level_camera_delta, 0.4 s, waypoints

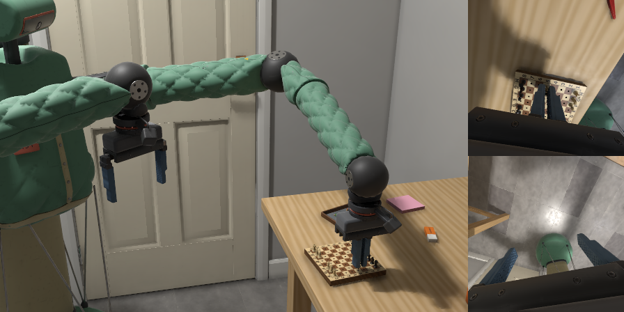R -201 464 973, 0 100 0, -71 0 -71, 110. L 275 679 1021, 0 100 0, -96 0 -29, 6. Camera 720, 0 38 92, 100 1 0

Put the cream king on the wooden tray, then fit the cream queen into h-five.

R500500500500500500500 L500502500500500501494
